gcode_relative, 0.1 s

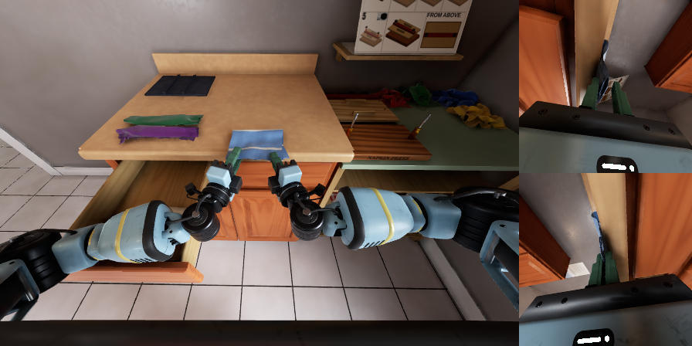R 580 -42 905, 96 29 0, 0 0 -100, 3. L 578 64 916, 95 -31 8, -8 2 100, 24. Base. Head 0 49. Camera 209 0 1257, 66 0 -75, 0 -100 0

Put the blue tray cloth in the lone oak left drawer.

T1 G91 G1 X0.0 Y0.0 Z0.0 A0.0 B0.0 C0.0 S0.0
T2 G91 G1 X0.0 Y0.0 Z-0.3 A0.2 B0.5 C0.0 S21.0
